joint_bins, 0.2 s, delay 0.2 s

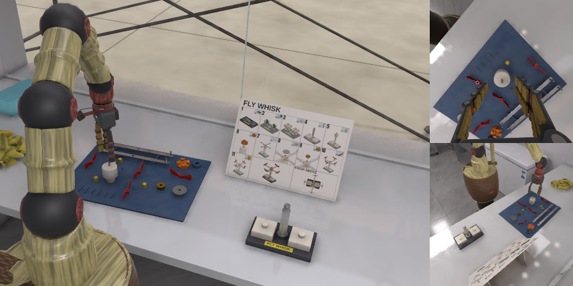R joints -23 21 31 87 0 40 61, 576 232 139, 0 0 -100, 62 79 0, 68. Torso joints 261. Base. Camera -560 -587 1094, 78 29 -55, 37 -93 4

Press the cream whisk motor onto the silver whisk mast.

128 136 132 125 128 119 128 132 128 128 128 128
